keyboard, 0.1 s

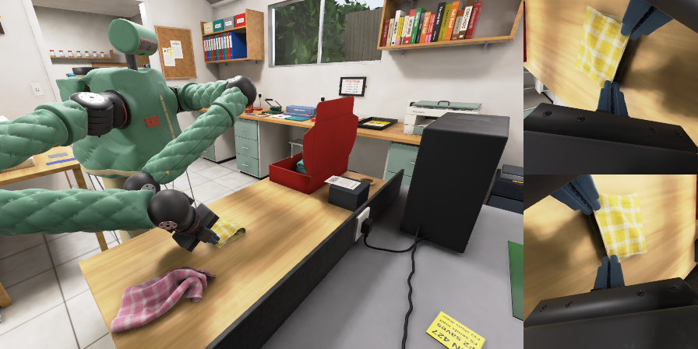R -149 439 565, 30 80 52, 63 -57 53, 2. L -215 440 628, 50 80 33, -50 58 -65, 2. Base. Camera 468, -1 39 92, 100 2 0

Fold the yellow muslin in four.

R> z2 L> d1 f1 w1 z2
